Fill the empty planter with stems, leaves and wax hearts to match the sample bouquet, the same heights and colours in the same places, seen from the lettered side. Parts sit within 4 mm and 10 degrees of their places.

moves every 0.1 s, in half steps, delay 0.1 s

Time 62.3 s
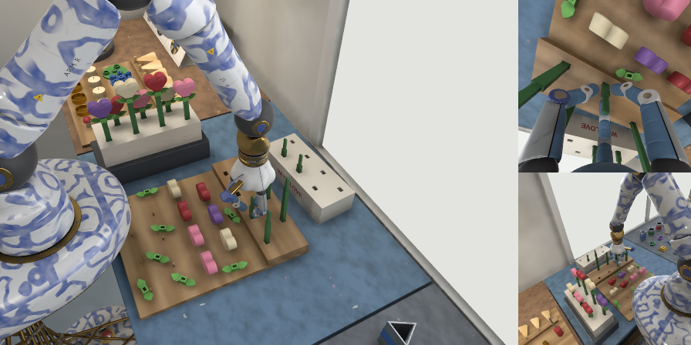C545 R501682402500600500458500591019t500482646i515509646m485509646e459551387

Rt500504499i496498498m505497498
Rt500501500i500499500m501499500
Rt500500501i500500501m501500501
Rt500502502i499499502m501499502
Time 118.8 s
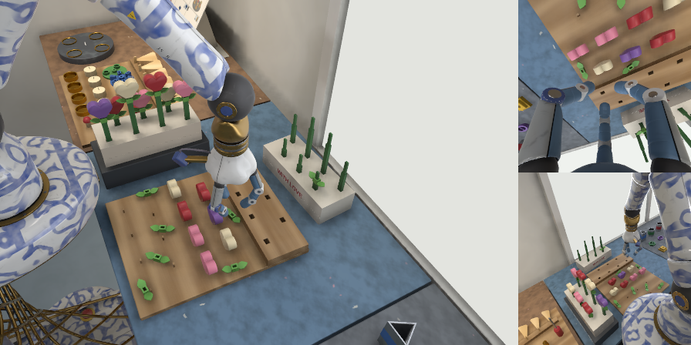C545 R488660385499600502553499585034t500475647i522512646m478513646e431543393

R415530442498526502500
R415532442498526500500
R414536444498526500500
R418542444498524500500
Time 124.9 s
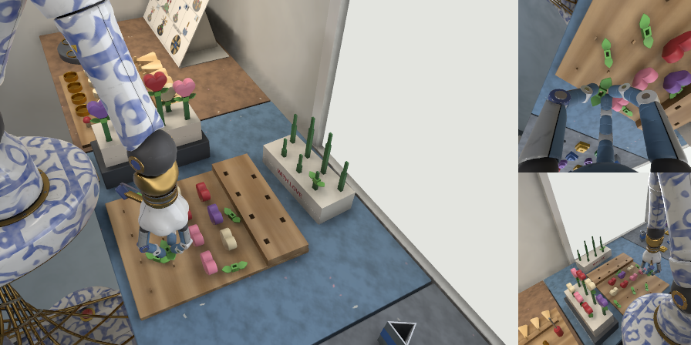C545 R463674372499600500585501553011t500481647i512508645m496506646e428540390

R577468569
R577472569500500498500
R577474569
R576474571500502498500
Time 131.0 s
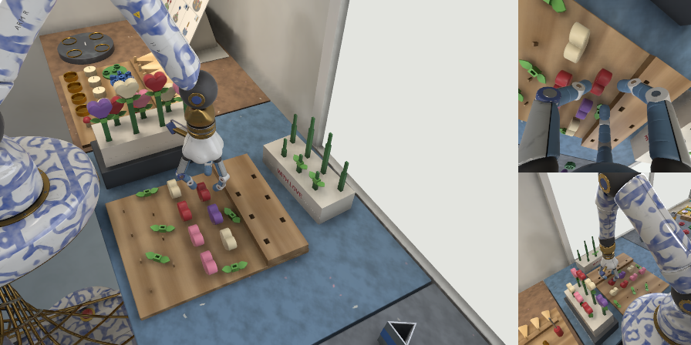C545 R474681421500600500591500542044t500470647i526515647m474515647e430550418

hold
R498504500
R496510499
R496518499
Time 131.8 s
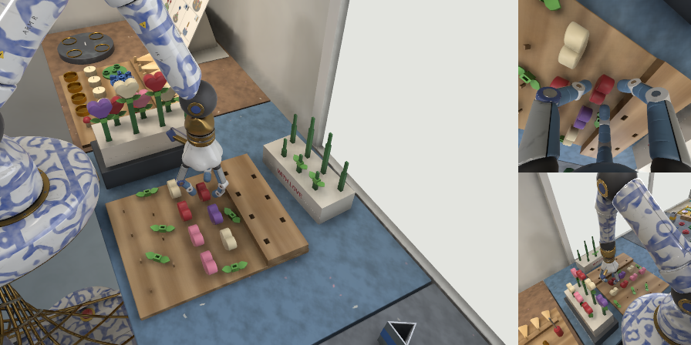C545 R473687421499600499591501542044t500470647i526515647m474515647e433553419

R500508500t500505499i493496498m506496498
Rt500501500i498499500m501499500
Rt500503500i496498499m504498499
Rt500500501i500500501m500500501
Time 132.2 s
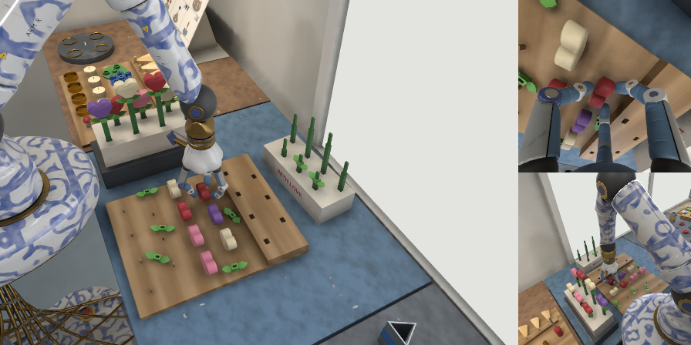C545 R473688421500600500591500542036t500473646i522513646m478513646e435554419

Rt500504501i497498501m503498501
hold
Rt500501500i499499500m501500500
Rt500505498i494496497m506497497
Rt500502500i499500500m501499500
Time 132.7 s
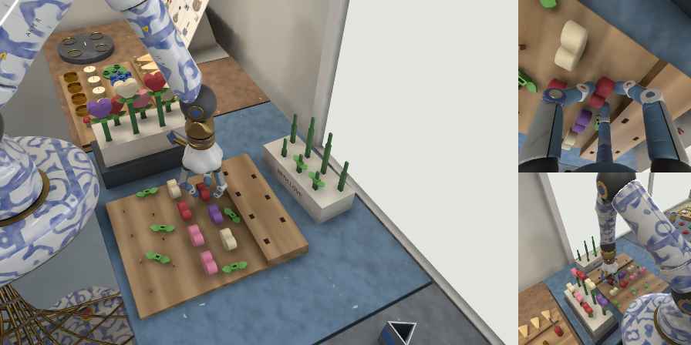C545 R473688421500600500591500542031t500475647i520511647m480512647e435554419

Rt500503499i497498499m503498499
Rt500505498i494496498m505497498
hold
hold
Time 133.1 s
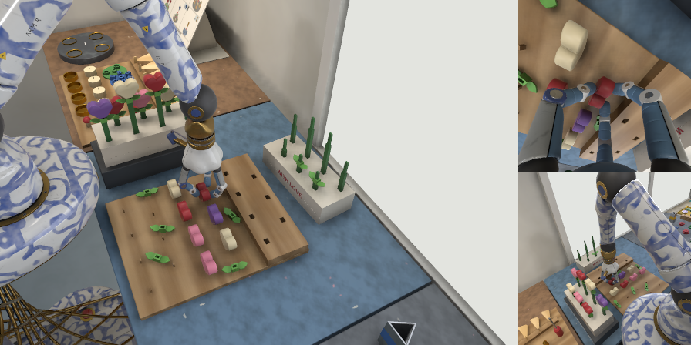C545 R473688421500600500591500542025t500478646i517510646m483511645e435554419

R500480500i497497498m502497499
R506458499i498497499
R525440499500498500500m501497500
R549430499e477480495
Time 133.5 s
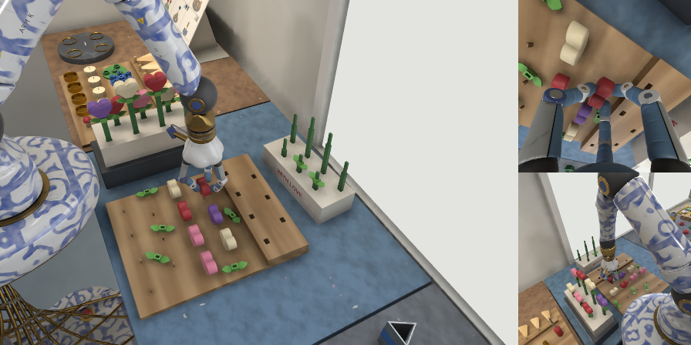C545 R474682421500600500591500542024t500477646i515510645m484510645e432552418

R570434498500498500500e494494499
R586440499500496500500t500504499i499496499m501498499
R597450499500496500500t500503499i500497499m500498499
R599456498500496500500i501497500m499499500
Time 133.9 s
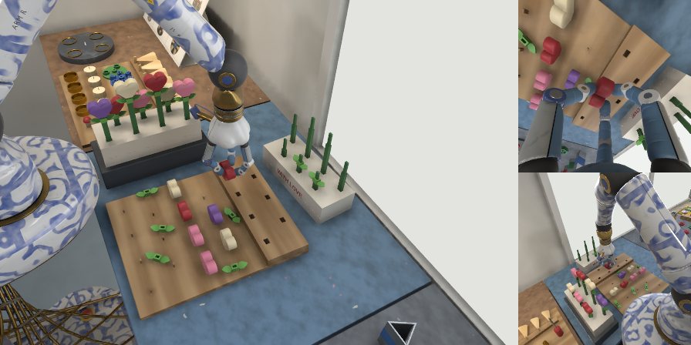C545 R491668421500600500590500544024t500477646i516510646m484510645e431550417

R601462496500496498500t500503499i501498500m498499501
R603468499500496498500
R603472499500494498500
R605476499500494498500i501499500
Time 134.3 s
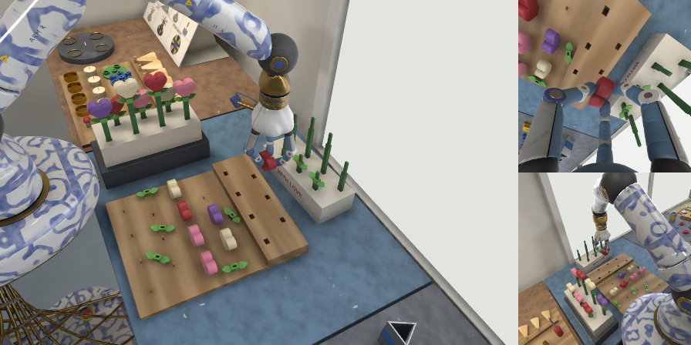C545 R513660420499600500588501547025t500477646i517510646m483511646e441558416

R605484499500496498500t500502500
R598492500500496498500i502500500m498499500
R576504501
R549514501t500502499m498500500
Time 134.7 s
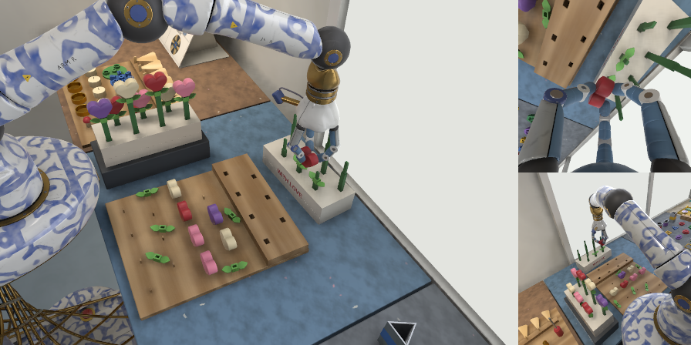C545 R535657420499600500586501550026t500477647i517510646m482511646e455576412

R524512501t500501499
hold
Rt500502499i500499500m500499500
Rt500505498i496497498m504497498
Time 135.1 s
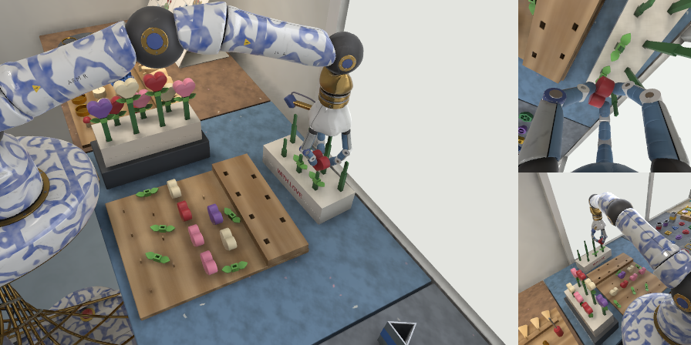C545 R540659420500600500586500550028t500477647i518510646m481511646e460585409

R502500500t500506498i495496498m506496497
R502508500i495496498
R502514500500500498500t500506498m504496498
R502516502t500505498m502497499
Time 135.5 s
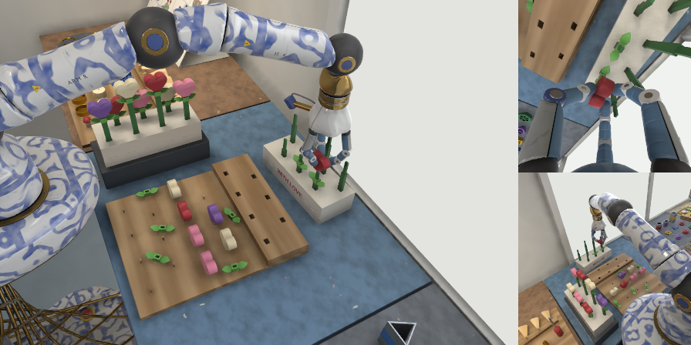C545 R540661420500600500586500551024t500478646i516510645m484510645e460586409

R500516502i498496499
R500518500t500504499i499496499m500497500
R500518500i499497499
R500518500i500497499m500498500
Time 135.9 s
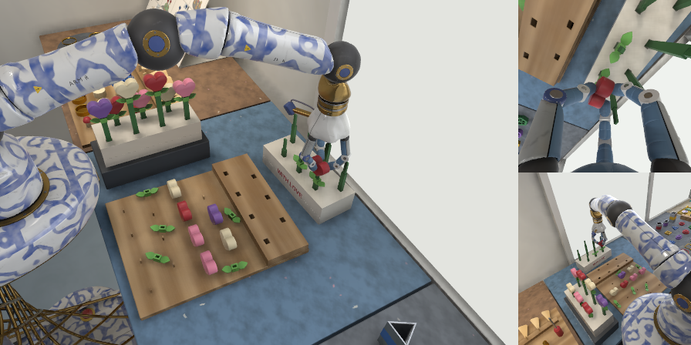C545 R540665421501600500586499551024t500477646i516509646m484510645e460587410

R500516500t500503499i501498500m499499500
Ri501499500m498499500
Rt500502499
Ri501499500m498500500
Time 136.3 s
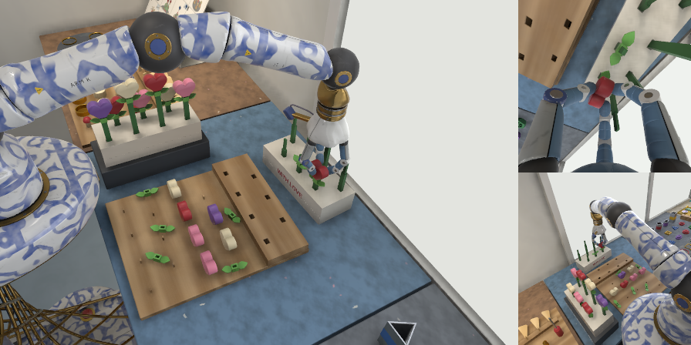C545 R540667421501600500586499551025t500477647i517510646m483510646e461588410

hold
Rm499499500
Rt500501500i500499500m500499500
Rt500499500i501500500m500499500
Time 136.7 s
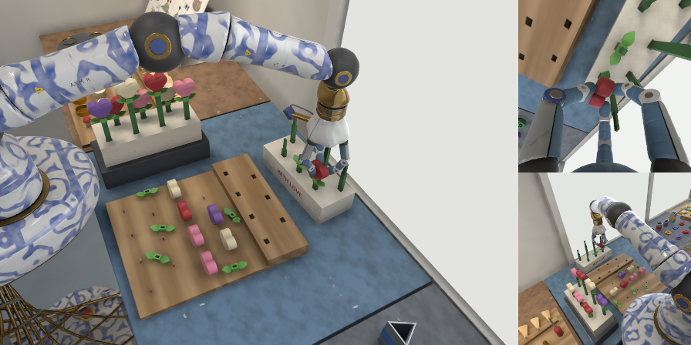C545 R540667421501600500586499551026t500477646i517510646m482511646e461588410

Rt500498500i501501500m499500500
Rt500498500i502501500m498501500
Rt500497500i503502500m497502500
Rt500495500i506504500m494503500
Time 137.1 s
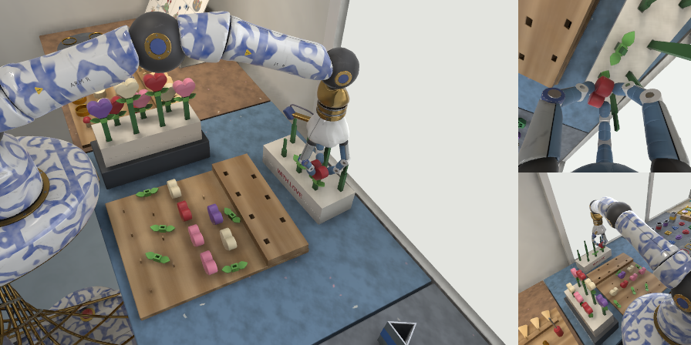C545 R540667421501600500586499551030t500475647i518511646m481511646e461588410

Ri507504501m494503501
Rm495503501
hold
R498498500
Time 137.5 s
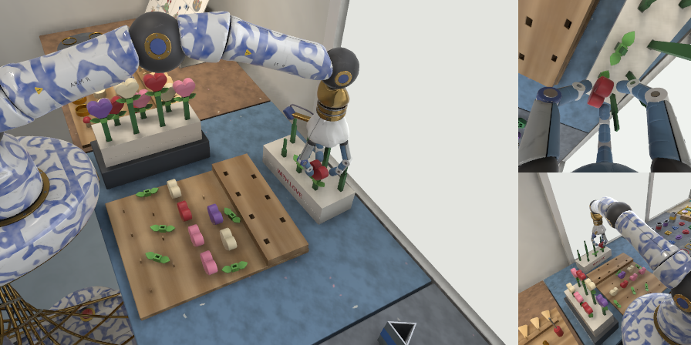C545 R540667421501600500586499551042t500470647i525515647m475514646e461588410

R498482500i501500500
R495464497
R476458486500494500500
R454462477500488500500t500503500i497498500m502499500
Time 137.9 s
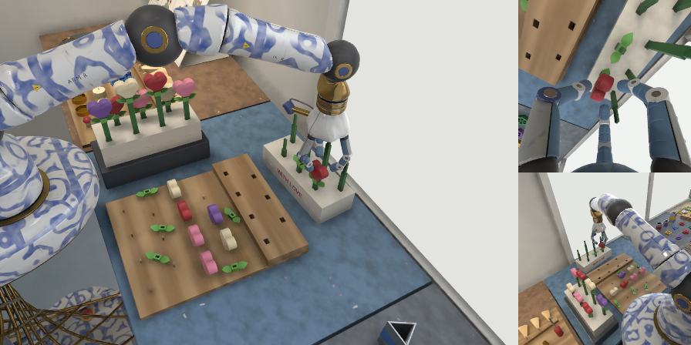C545 R539662420501600500586499551043t500470647i526515647m474515646e460585410

R429472467500484502500t500502499i497498499m502499499e448406504
R413486460500478502500t500506499i493496498m507496498e440406501
R405496456500476502500t500501500i499500500m500500501
R404504453500478502500t500503499i497498499m503498499
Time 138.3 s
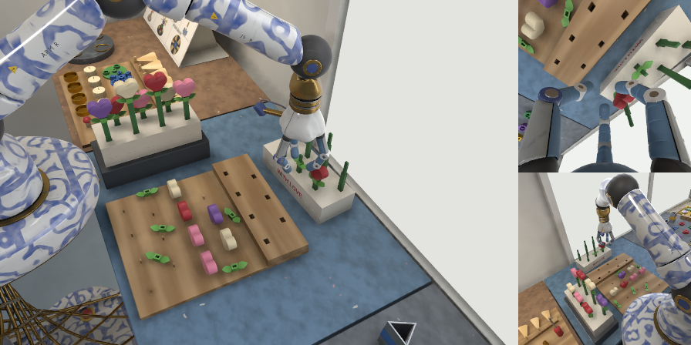C545 R523658412501600501578499563035t500474646i521512646m478513645e449565410

R404510453500478502500t500500501i501501501m499500501
R404514453498476502500t500502499i498499499m503498499
R406518454498478502500t500504499i495497498m506497498
R407520456500478502500t500500501i501500501m500500501
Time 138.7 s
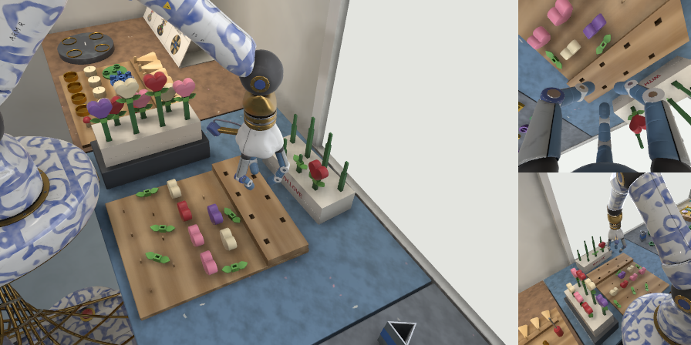C545 R501660402501600501566499575032t500475646i521512646m479512646e437550405

R407524456500478502500
R409526457500480502500t500498501
R409528457499478504500t500499500
R409532457497478503500
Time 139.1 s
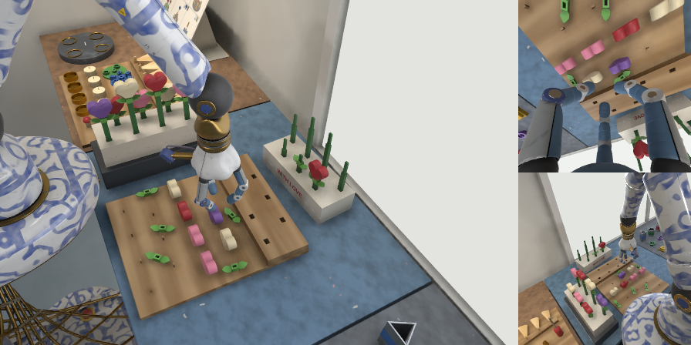C545 R481666392501600501552499585033t500475647i522512647m479512647e428542398

R411536457498480502500
R413540460500480500500
R417548460500482502500
R428552465500484502500
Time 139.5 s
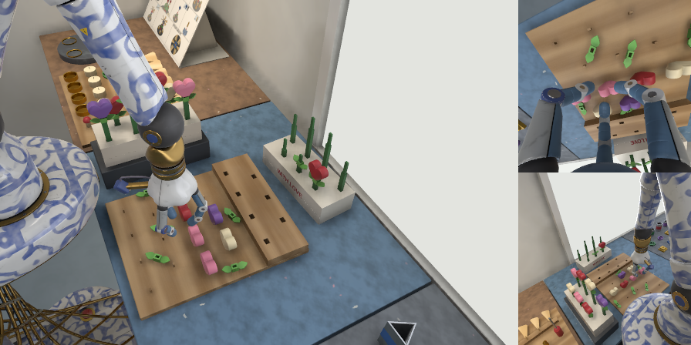C545 R461674383501600500538499592034t500475647i522512647m479512647e425539391

R448552476500488502500
R471546485
R487526493500500500500
R496508499
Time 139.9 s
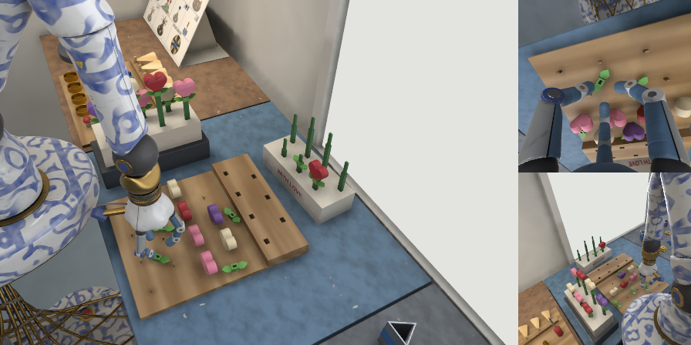C545 R451685378500600500532500595034t500475647i522512647m479512647e432542384

hold
hold
R502508498
R500516498
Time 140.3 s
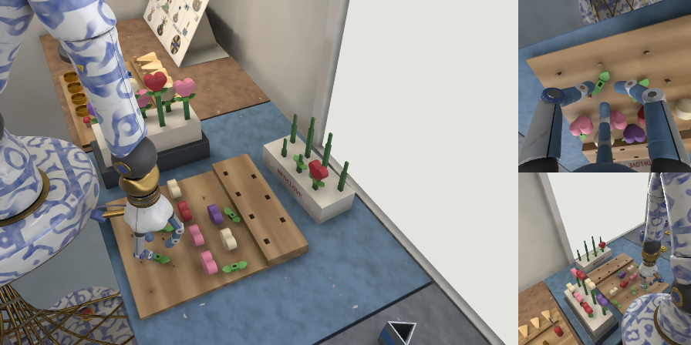C545 R451685378500600500532500595034t500475647i522512647m479512647e433543383

R500522498
R502526500500498500500
R500524500
R500518500t500503500i498499500m502499500
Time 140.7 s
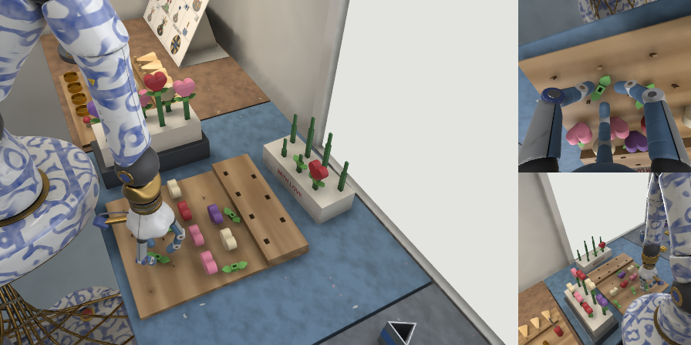C545 R451690378500600500531500595034t500475647i522512647m479512647e438547381

R500510500t500504499i495498498m505497498
R500504500t500502500i498499500m501499500
R500502500
hold
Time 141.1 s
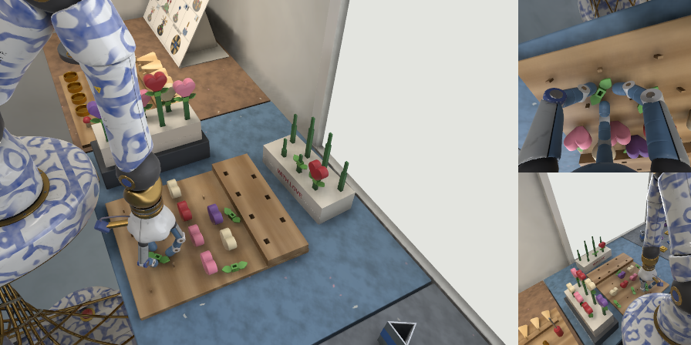C545 R451692378500600500531500595028t500477646i519511646m481511646e440549380

hold
Rt500503500i497499500m503499500
Rt500505500i495497500m505498500
Rt500505500
Rt500505500i495497500m505497500
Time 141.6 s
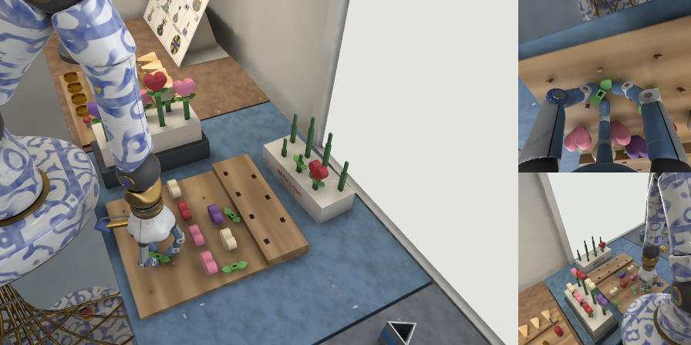C545 R451693378500600500531500595023t500480647i517510647m483510647e440549380

Rt500500499i495497500m505497500
Rt500500499i495497499m505496499
Ri494496499m506496499
Ri495496499m505496499
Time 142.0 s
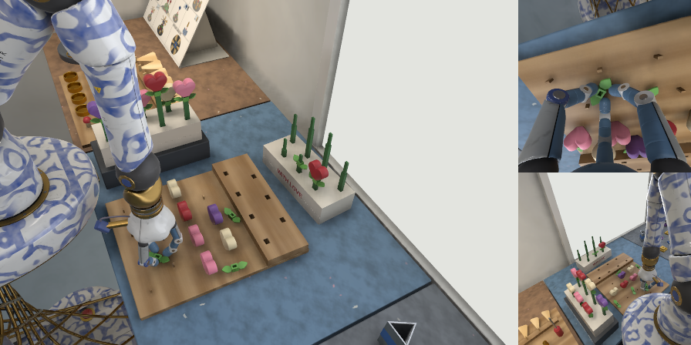C545 R451692378500600500531500595017t500480647i513508647m488508647e440549380

Rt500501500i495496500m505497500
Ri495496500m505496500
Rt500501500i495496500m505496500
Rt500503499i497498498m502498498
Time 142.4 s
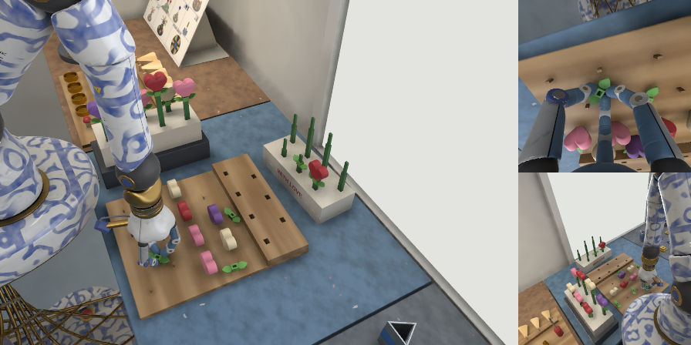C545 R451692378500600500531500595011t500479647i508505648m493505647e440549380

Rt500507497i494496495m505496495
hold
Ri494496497m505496497
hold
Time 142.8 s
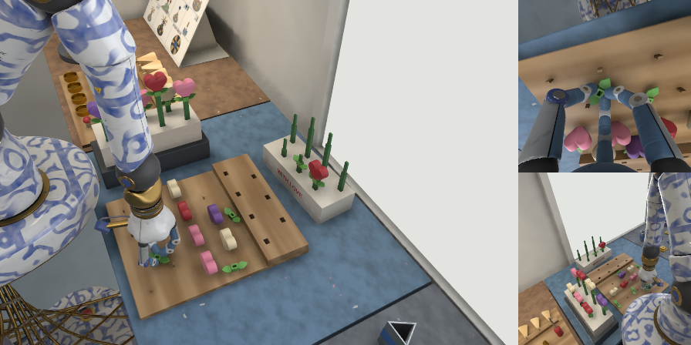C545 R451692378500600500531500595007t500480647i506504646m494504646e440549380

Rt500506498
Ri495496497
hold
R500498500
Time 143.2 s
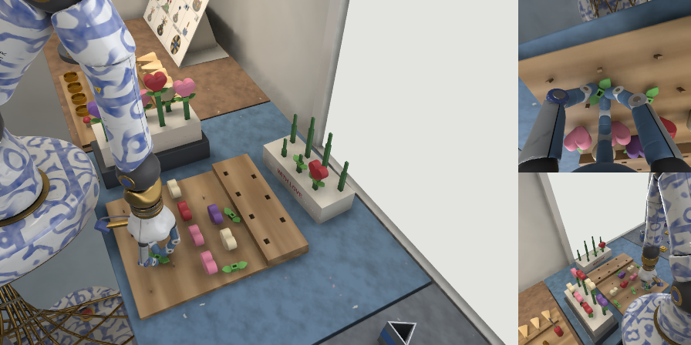C545 R451692378500600500531500595007t500480647i506504647m494504646e440549380

R502480502
R506462508500502500500
R523446524500508500500
R542438540500512500500e451468571
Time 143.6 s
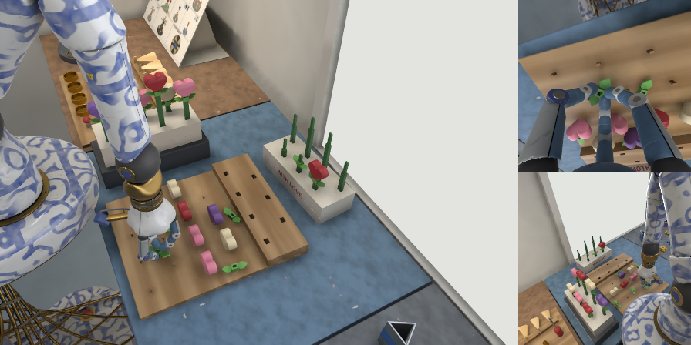C545 R453687379500600500532500595007t500480647i506504646m494504646e436546382

R557440556500516500500e458478577
R565448564500520500500e469490565
R567454565500520500500
R570458569500520500500
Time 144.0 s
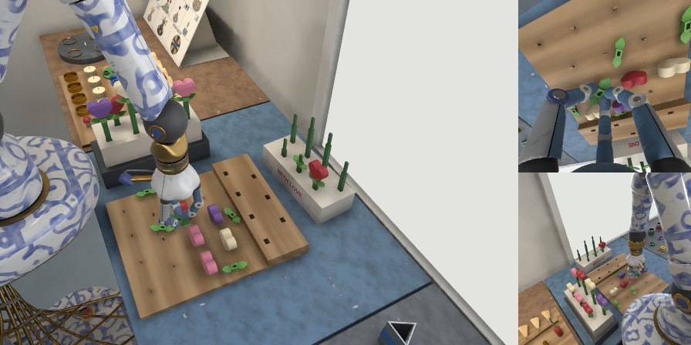C545 R466674392500600500545500589007t500480647i506504646m494504646e427540397

R570464569500520500500
R572466570500522500500
R572468570500522498500
R574470572500520498500
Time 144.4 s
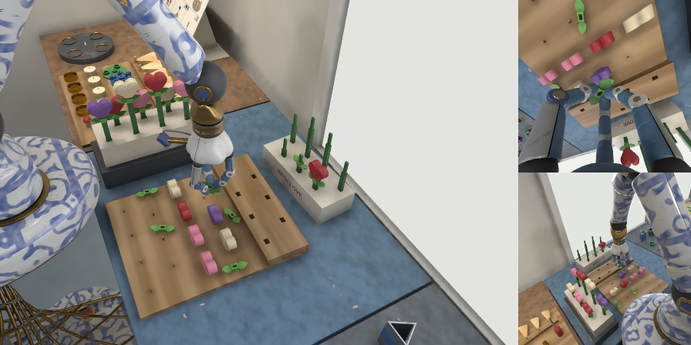C545 R481666407500600500559501581007t500480647i506504646m494504646e426543407

R574474572500520500500
R574478572502520500500
R574480572502522498500
R574482572500522498500
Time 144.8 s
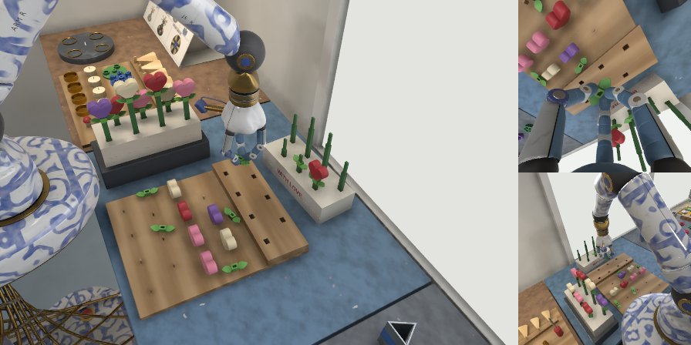C545 R498660423499600500571501571007t500480647i506504646m494504646e431550415

R573486574500520498500
R576492573500520498500e541566538
R574502570502522498500e543576535
R569512567503520497500
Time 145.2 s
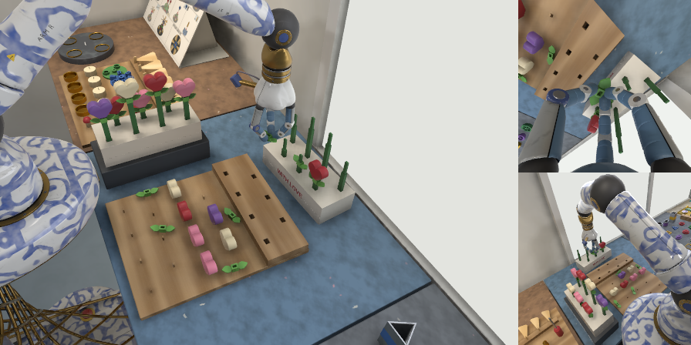C545 R514658440499600499581501558007t500480647i506504646m494504646e440562424

R550526548501512496500
R529532525
R514520509502502498500
hold
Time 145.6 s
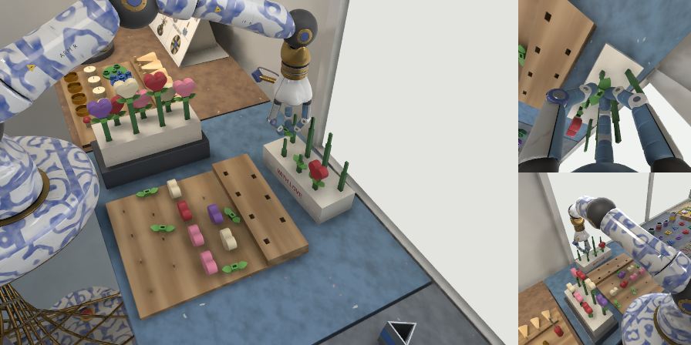C545 R523663449500600499586501552007t500480647i506504646m494504646e448578428

hold
hold
hold
R500510498508496494500
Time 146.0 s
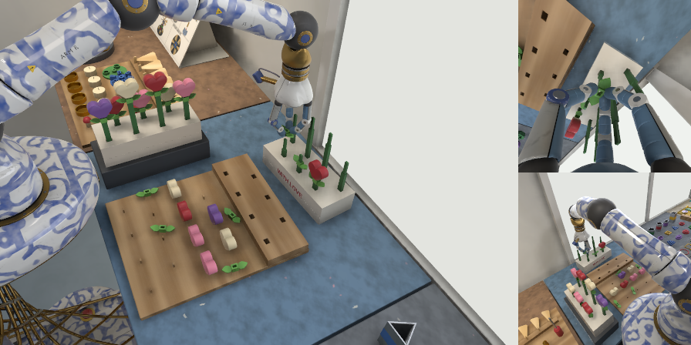C545 R524663449500600500586500551007t500480647i506504646m494504646e448578428

R498518498512494491500
R497518497508496494500
R500516498503500497500
R500520500
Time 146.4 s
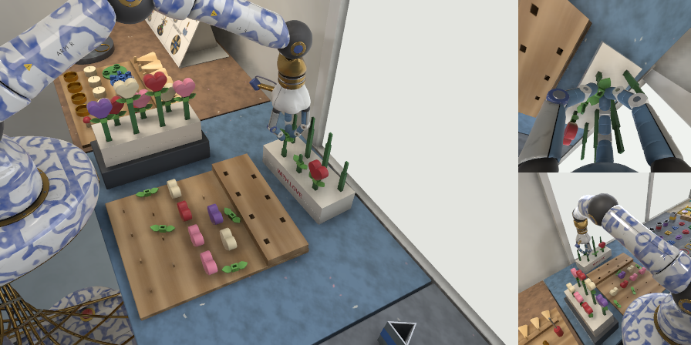C545 R524667449505600506584493553007t500480647i506504646m494504646e447575427

R498522500500500500500
R500526500
R500528500
R500524500
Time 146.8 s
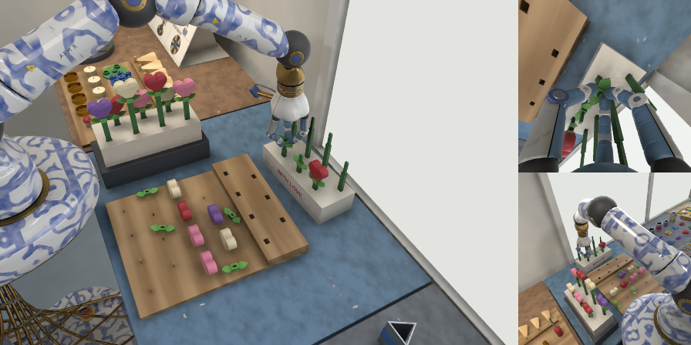C545 R524672449505600506584493553007t500480647i506504646m494504646e448577427

R500518500
R500510500
hold
hold
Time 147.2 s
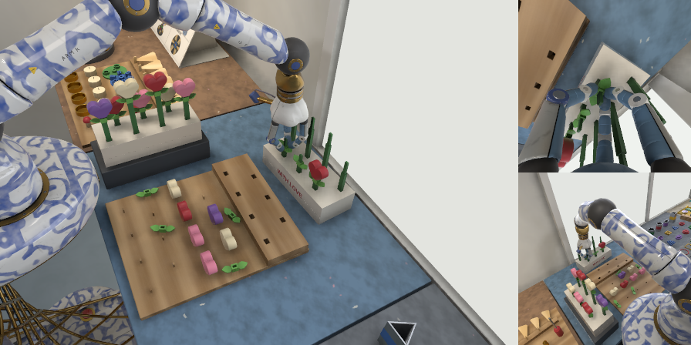C545 R523675449505600506584493553007t500480647i506504646m494504646e449579427

hold
Rt500503499i498498499m503498499
Rt500499500i499500500m501500500
Ri501500500m499500500
Rt500498500i502501500m498501500
Rt500498500m498501500
